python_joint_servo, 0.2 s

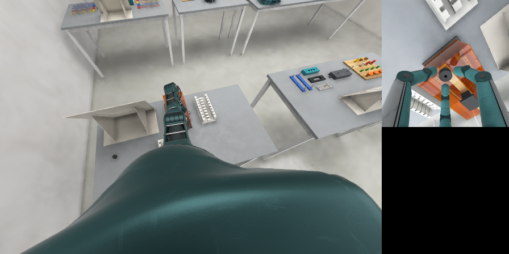R joints 6 46 36 -16 -112 -29, 557 -67 955, 10 4 -99, 93 36 10, 40, tips 0 -29 152, 24 14 153, -25 14 153. Torso joints 843. Base. Camera 91 -17 1718, 44 -13 -89, -28 -96 0
arm.servo_j([0.097, 0.797, 0.628, -0.274, -1.954, -0.505])
arm.gripper.move(0.040)
arm.move_thumb(0.000, -0.029, 0.152)
arm.move_index(0.024, 0.014, 0.153)
arm.move_middle(-0.025, 0.014, 0.153)
torso.move(0.843)
base.move(0.000, 0.000, 0.000)

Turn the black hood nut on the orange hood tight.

arm.servo_j([0.065, 0.715, 0.793, -0.472, -1.873, -0.955])
arm.move_thumb(0.000, -0.028, 0.152)
arm.move_index(0.025, 0.014, 0.153)
